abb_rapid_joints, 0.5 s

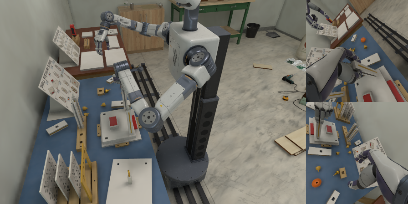R joints 41 70 -19 101 97 -83 -28, 500 -380 328, 0 0 -100, 65 76 0, 70, tips 16 4 125, 24 90 126, 6 89 125, -10 40 66, -22 39 60. L joints 57 24 -63 113 70 -74 -11, 422 -54 220, 5 -3 -100, -3 100 -3, 19, tips 13 -31 123, 24 -64 125, 6 -65 125, -10 -43 56, -22 -42 50. Torso joints 766. Base. Camera 476 942 895, -18 -76 -63, -97 24 -1
T_ROB_R: MoveAbsJ [41.4,70.5,-19.3,100.9,97.4,-83.3,-28.1], vmax, fine, tool0;
T_ROB_R: g_MoveTo 70.2;
T_ROB_R: Set_thumb [15.5,4.1,124.6];
T_ROB_R: Set_index [23.8,89.5,125.6];
T_ROB_R: Set_middle [6.3,89.2,125.4];
T_ROB_R: Set_ring [-10.0,39.8,65.6];
T_ROB_R: Set_little [-21.6,38.7,59.8];
T_ROB_L: MoveAbsJ [57.1,23.6,-62.7,113.5,70.0,-73.5,-11.1], vmax, fine, tool0;
T_ROB_L: g_MoveTo 18.6;
T_ROB_L: Set_thumb [13.4,-31.4,122.9];
T_ROB_L: Set_index [24.2,-64.5,124.7];
T_ROB_L: Set_middle [6.4,-65.4,124.8];
T_ROB_L: Set_ring [-10.3,-42.9,56.0];
T_ROB_L: Set_little [-21.9,-41.8,50.5];
Set_torso [765.5];
Set_base [0.0,0.0,0.0];

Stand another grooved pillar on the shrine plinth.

T_ROB_R: MoveAbsJ [41.9,70.1,-19.5,100.5,97.1,-83.6,-28.1], vmax, fine, tool0;
T_ROB_R: g_MoveTo 70.0;
T_ROB_R: Set_thumb [15.6,4.3,124.6];
T_ROB_R: Set_index [23.8,89.4,125.6];
T_ROB_R: Set_middle [6.3,89.0,125.4];
T_ROB_R: Set_ring [-10.0,39.9,65.0];
T_ROB_R: Set_little [-21.3,38.6,59.8];
T_ROB_L: MoveAbsJ [55.2,23.9,-63.9,112.5,68.6,-71.9,-12.5], vmax, fine, tool0;
T_ROB_L: g_MoveTo 3.7;
T_ROB_L: Set_thumb [17.2,-60.2,111.0];
T_ROB_L: Set_index [21.2,-49.8,119.7];
T_ROB_L: Set_middle [6.0,-50.7,118.3];
T_ROB_L: Set_ring [-10.4,-43.2,56.0];
T_ROB_L: Set_little [-21.3,-40.9,50.9];
Set_torso [764.7];
